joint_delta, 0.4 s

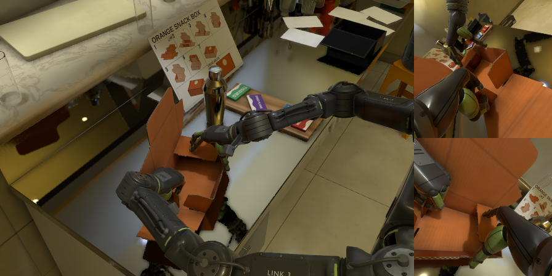R joints 68 24 -78 93 27 -73 72, 591 -51 85, 19 5 -98, 98 -1 19, 96, tips 12 -18 120, 24 104 125, 7 111 125, -10 40 66, -21 39 60. L joints 67 20 -62 42 108 -71 -85, 607 100 41, 11 -18 -98, 3 98 -18, 0, tips 18 -33 108, 19 -49 107, 6 -46 60, -10 -43 56, -22 -42 51. Torso joints 389. Base. Camera 115 620 911, 43 -60 -67, -82 -58 -1

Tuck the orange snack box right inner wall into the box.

R460521522532436509595487t518523506i500502499m498489502r500500499l500500500 L485487502465508491471500t502478486i504514488m500501503r500500500l501501501 B500500500
